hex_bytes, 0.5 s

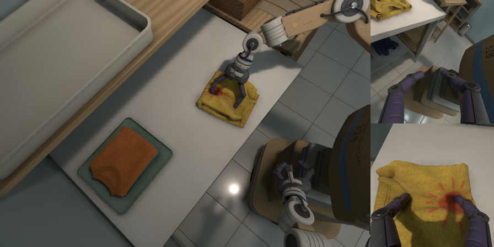R 106 808 413, -37 80 -47, -80 -2 59, 94, tips 0 -56 146, 0 55 147. L 316 776 135, 33 64 69, 89 -46 1, 34, tips 0 26 146, 0 -25 147. Base. Camera 826, -6 93 35, 100 6 0

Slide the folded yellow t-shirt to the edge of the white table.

7D67F87DD6D37899A0426800800800800800800800800800800800800BB8800800800800800800800800800
